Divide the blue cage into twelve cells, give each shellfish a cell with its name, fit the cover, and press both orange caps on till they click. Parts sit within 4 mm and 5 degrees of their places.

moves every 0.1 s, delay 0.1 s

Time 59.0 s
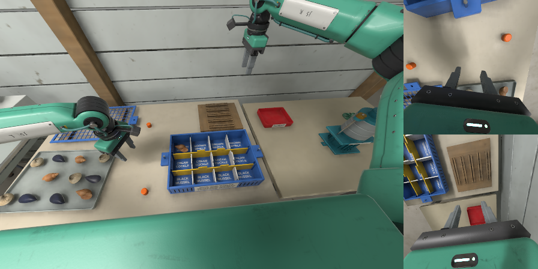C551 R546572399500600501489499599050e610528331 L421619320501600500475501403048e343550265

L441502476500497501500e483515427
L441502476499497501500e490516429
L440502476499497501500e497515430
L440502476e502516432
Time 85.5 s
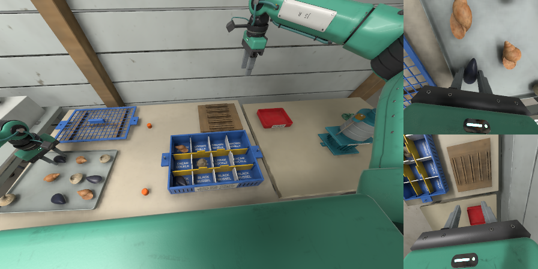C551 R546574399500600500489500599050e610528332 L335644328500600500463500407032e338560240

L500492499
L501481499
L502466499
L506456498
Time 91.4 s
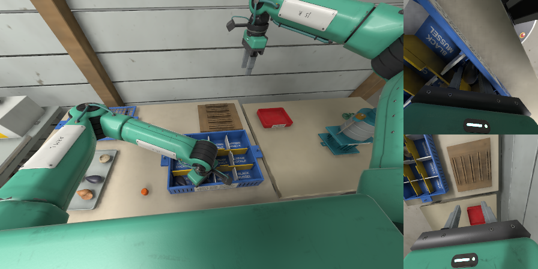C551 R546573399500600500489500599050e610528331 L502643305500600500430500428037e413579330

L500482499
L500468499
L499458499e498471505
L496460499
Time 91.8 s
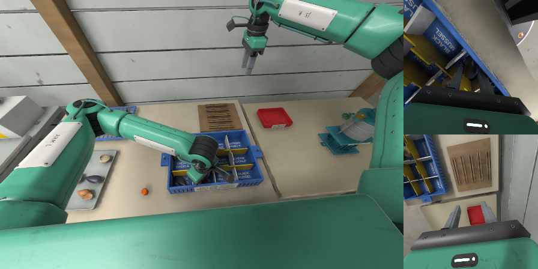C551 R546573399500600500489500599050e610528331 L502632305500600500430500428037e413571332

L489468499500498500500
L471479499500494500500
L454488500500491500517
L443495500500489500500
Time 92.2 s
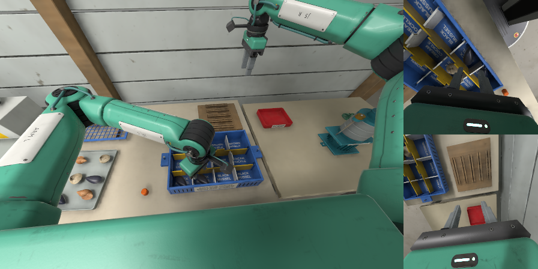C551 R546574399500600500489500599050e610528331 L492620305500600501435500424037e400564328

L439500501500488500500
L438502501500488500500
L437502501500489500500
L438502505500489501500
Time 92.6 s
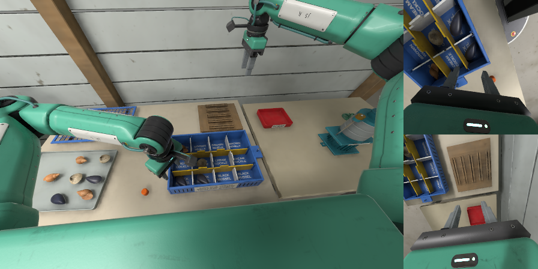C551 R546574399500600500489500599050e610528331 L466619305501600501449501414054e369564308

L439502509500488501500e445492438
L438502508500488501500e450492432
L436502502500488500500e457493425
L436502496500488500500
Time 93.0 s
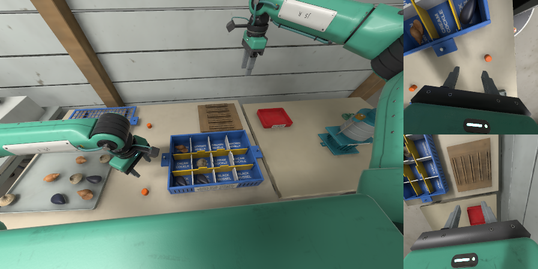C551 R546574399500600500489500599050e610528331 L439620309500600500465501406054e347561277

L438502492500488501500
L439502494500488501500
L438502498500488500500
L438502500500488500500
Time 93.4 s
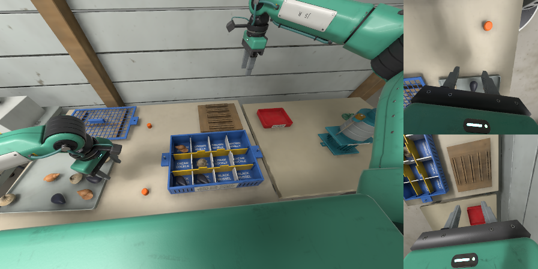C551 R546574399500600500489500599050e610528332 L411621307500600500483500401054e338559244

L438502501500488501500
L438502501500488501500
L438501501500488501500
L438501501500488501500
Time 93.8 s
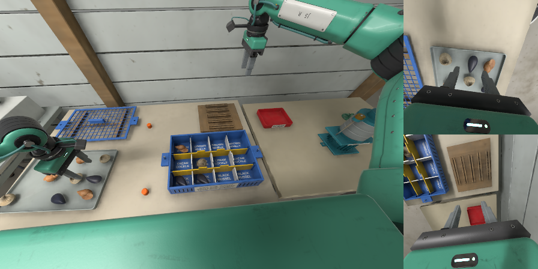C551 R546574399500600500489500599050e610528332 L380621307500600500504500400054e339556224

L439502501500488500500e502499477
L439502501500488500500e502500483
L440503501500488501500e501500489
L448508500500490501500e500500495
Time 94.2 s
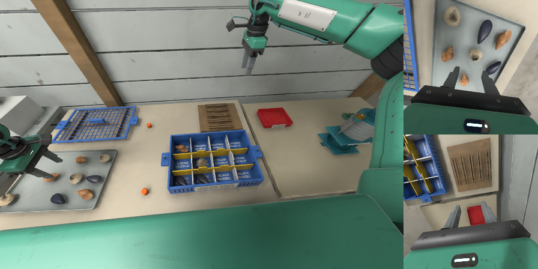C551 R546573399500600500489500599050e610528332 L356622308501600500520500402054e340555216

L459514500500492501500
L477518501
L493520501501498501500
L500516500
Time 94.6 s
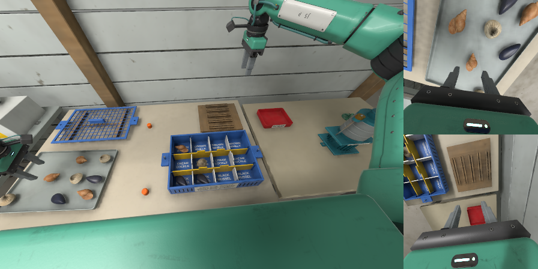C551 R546574399500600500489500599050e610528332 L341628308500600500529500404054e340556217

L501510499500500500500
hold
hold
hold
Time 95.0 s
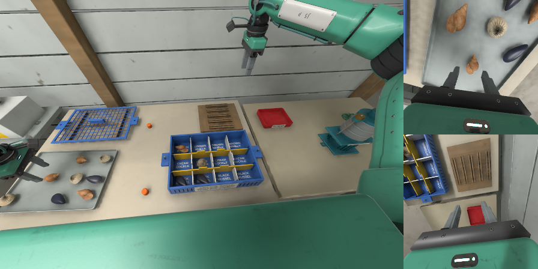C551 R546574399500600500489500599050e610528332 L341632308500600500530500404054e340556217

hold
hold
L501500500
L502500500
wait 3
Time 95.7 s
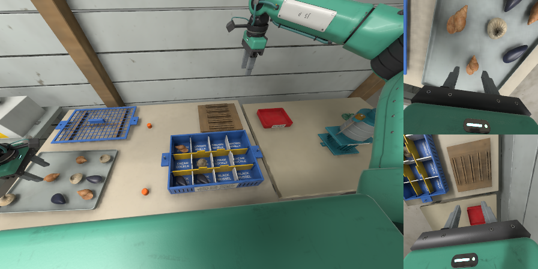C551 R546574399500600500489500599050e610528332 L341632308500600500530500404054e340556217

L501503497500505500500
L501507496500510500500
L501513496500510500500
L501519497500508500500
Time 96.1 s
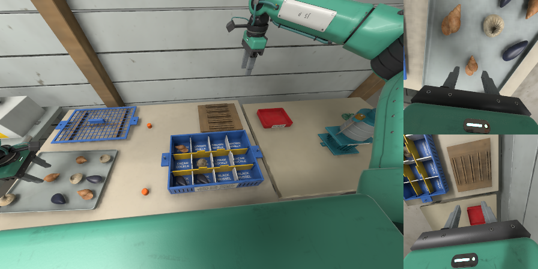C551 R546574399500600500489500599050e610528332 L341635307500600500519500402054e340555217

L501521499
L500520499
L500514500
L501508499
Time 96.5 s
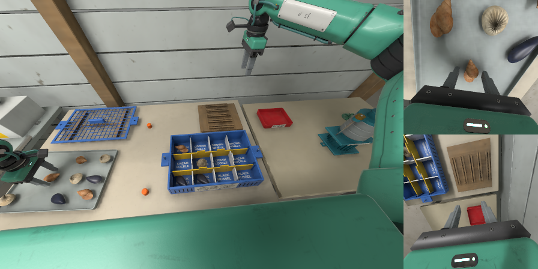C551 R546574399500600500489500599050e610528332 L341643307500600500515500401054e339556220

hold
hold
L500500499501500500476
hold
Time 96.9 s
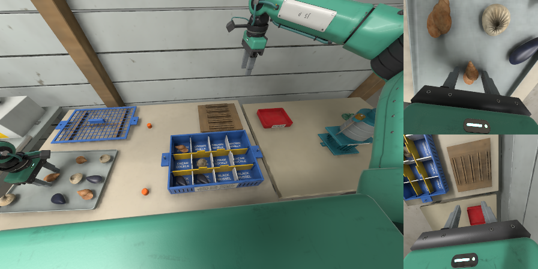C551 R546574399500600500489500599050e610528332 L341644307500600500515500401044e340556220

hold
hold
hold
L501500500500500500493
L500500500500500500504
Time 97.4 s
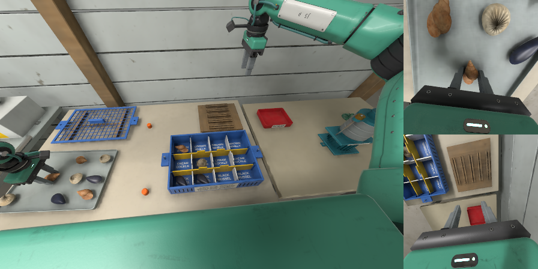C551 R546574399500600500489500599050e610528332 L342644307500600500515500401035e340556220

hold
hold
L501500499
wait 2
L500492499
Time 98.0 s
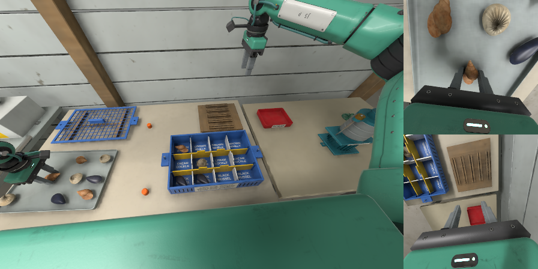C551 R546574399500600500489500599050e610528332 L341644307500600500515500401035e340556220

L501481499
L503466499
L508456501e501501491
L523459504e500503498
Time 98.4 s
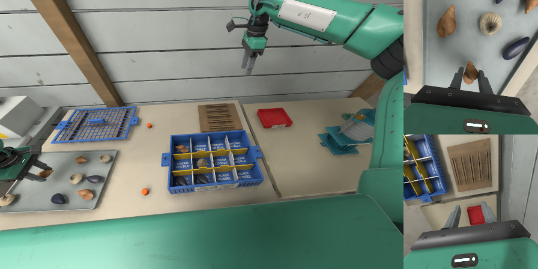C551 R546574399500600500489500599050e610528332 L343630307500600501515501401035e340555216

L540470508
L553483512
L560494513
L563499514
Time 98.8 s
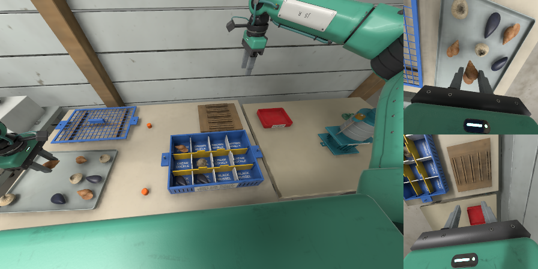C551 R546574399500600500489500599050e610528332 L368621313500600500515500401035e339556223

L563500514500500500500
L563500514
L562499514e501503552
L562499514e504500555
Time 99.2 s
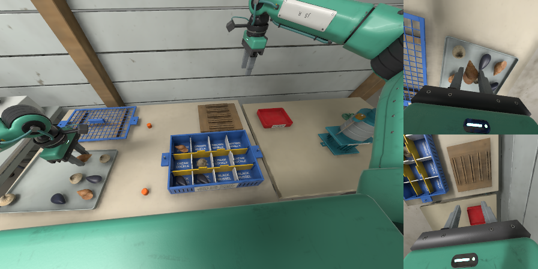C551 R546574399500600500489500599050e610528332 L392621319500600500516500401035e338558243

L563499514
L563500513
L562500513
L562499514
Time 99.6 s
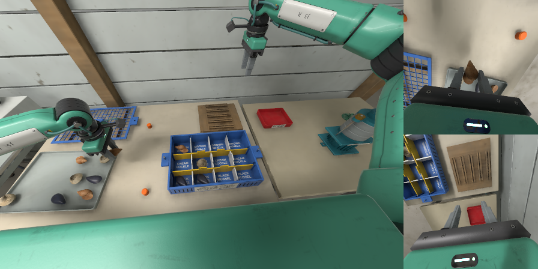C551 R546574399500600500489500599050e610528332 L422621326500600500515500401035e344560271

L563499514e532503565
L563499514e537501563
L562499514501501500500e542503559
L562499514e546503555
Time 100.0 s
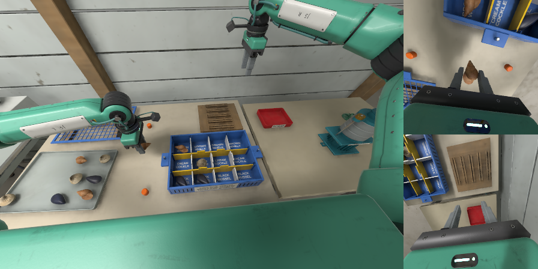C551 R546574399500600500489500599050e610528331 L446620332499600500515500401035e360561299

L563499513e548504550
L563499513500500499500e551504545
L562500514e553501540
L561500514
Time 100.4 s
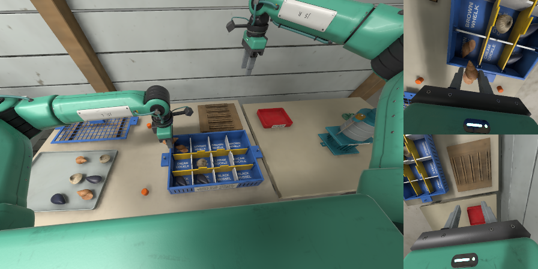C551 R546574399500600500489500599050e610528331 L477620339499600499515500401035e383562319

L559501513
L550505511
L537510508
L519518504
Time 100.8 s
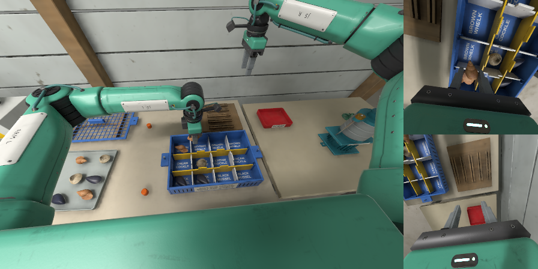C551 R546574399500600500489500599050e610528331 L497623344499600500515500401035e404564330

L505526501
L499532500
L499533500
L499530500
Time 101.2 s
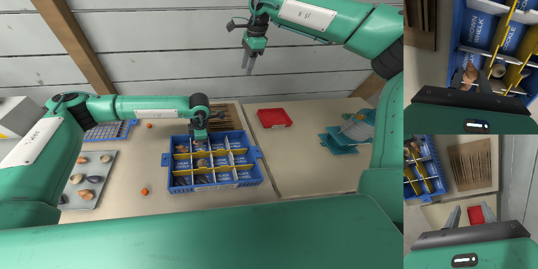C551 R546574399500600500489500599050e610528331 L498635344500600500515500401035e407571330

L499526499
L499518499
L499511499500500500510
hold
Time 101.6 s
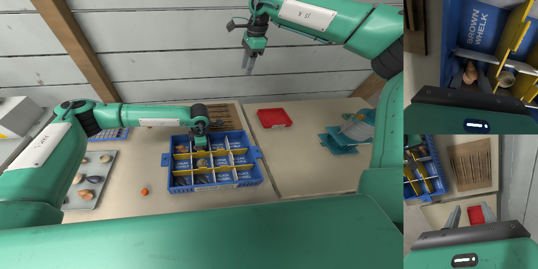C551 R546574399500600500489500599050e610528331 L498643344500600500515500401036e407576329

hold
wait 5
L499501499
hold
hold
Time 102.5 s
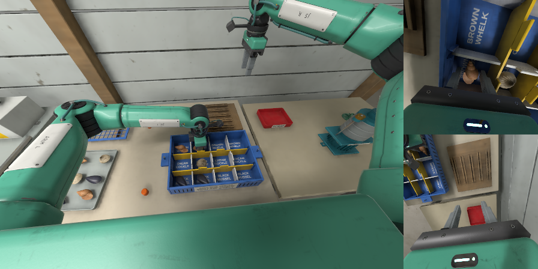C551 R546574399500600500489500599050e610528331 L497643344500600500515500401045e407576329

hold
L500492499
L500482499
L499467499
L498457498
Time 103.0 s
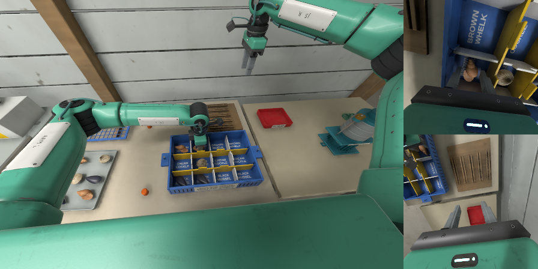C551 R546574399500600500489500599050e610528331 L497635344500600500515500401045e406572329

L495459498500501500500
L488468497
L470480495500503500500
L451489494500505500509
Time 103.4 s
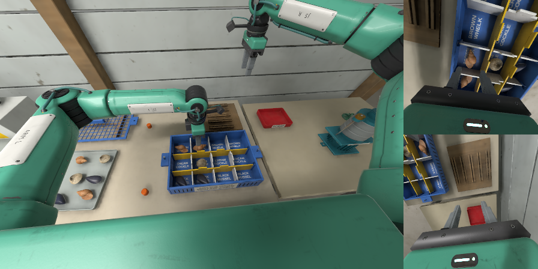C551 R546574399500600500489500599050e610528331 L493621343500600500513500401045e399564328

L440497492500505500500
L437501492500506500500e445496467
L437502492500506501500e447496463
L438502492500506501500e449495459
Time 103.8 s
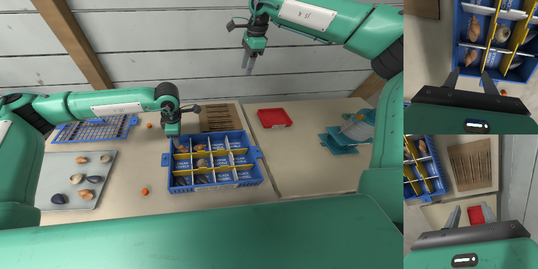C551 R546574399500600500489500599050e610528331 L464620340500600501504501400054e375562313

L438503491500506500500
L437502492499506500500
L437502492499506501500
L437502492500506501500
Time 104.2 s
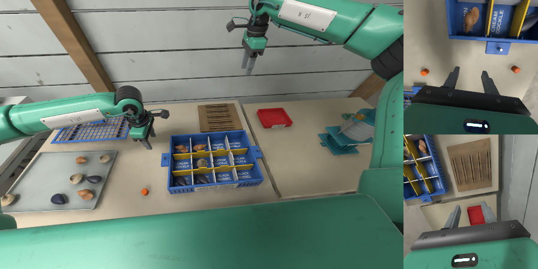C551 R546574399500600500489500599050e610528331 L440620337500600500495500400054e355561291

L437502491500506500500
L438502491500505500500e474495446
L438502492500505501500e480494450
L437502492500506501500e484495451
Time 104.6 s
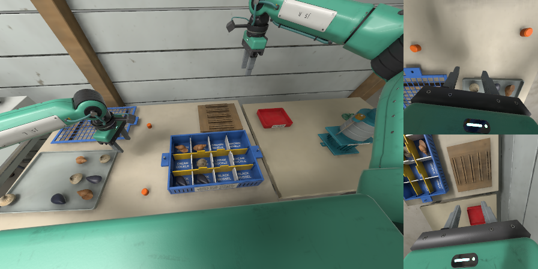C551 R546574399500600500489500599050e610528332 L408621333500600500486500401054e343559267

L437502492500506501500
L438502492500506500500
L438503492500506500500
L439504492500506501500
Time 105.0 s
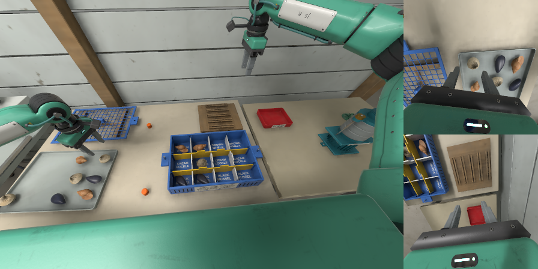C551 R546574399500600500489500599050e610528332 L384622330501600500478501403054e339558247

L446508493500505501500
L457513494500504500500
L475518496500503500500
L491521498
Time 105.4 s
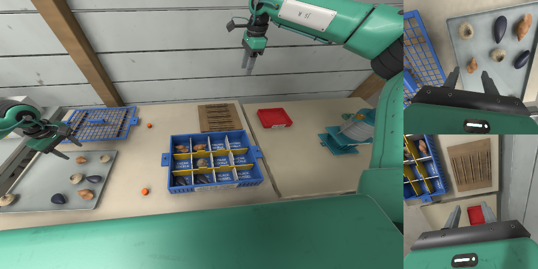C551 R546574399500600500489500599050e610528332 L362626327501600500471501404054e338558238

L499516500
L501510500500500501500
L501505499
hold
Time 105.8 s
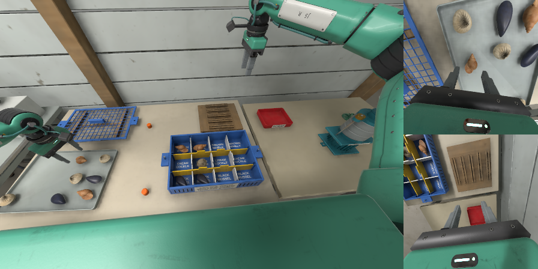C551 R546574399500600500489500599050e610528332 L361632327500600500470500405054e338559239

hold
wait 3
L501500500
L502500500
hold
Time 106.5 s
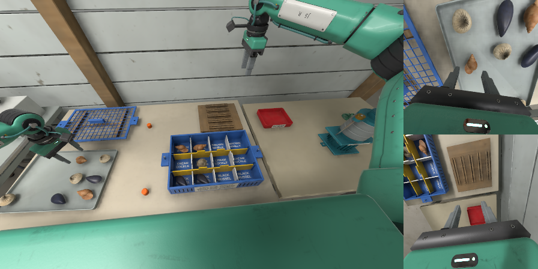C551 R546574399500600500489500599050e610528332 L362632328500600500470500405054e338559239

hold
L500500499
L500500499500501500500
L501503499500504500500
L501507498500508500500
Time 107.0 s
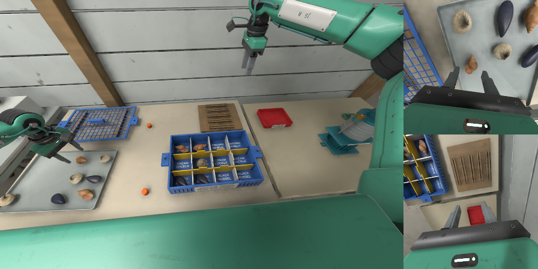C551 R546574399500600500489500599050e610528332 L362632328500600500469500405054e338559239

L501514498500508500500
L501519499500506500500
L500520500
L500518500
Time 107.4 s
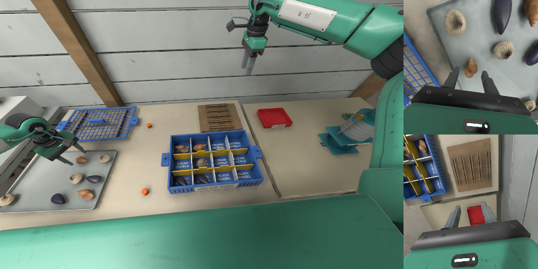C551 R546574399500600500489500599050e610528332 L362639327500600500459500409054e338560241

L500513499
L501507499
hold
L500501499
